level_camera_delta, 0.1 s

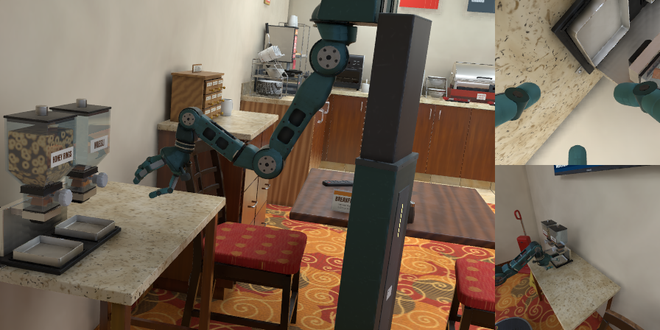R -277 442 1590, -76 64 -11, -64 -77 -9, 75, tips 0 -46 152, 39 23 152, -40 23 153. Base. Camera 585, 2 22 97, 100 -8 0

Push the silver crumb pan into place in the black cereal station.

done
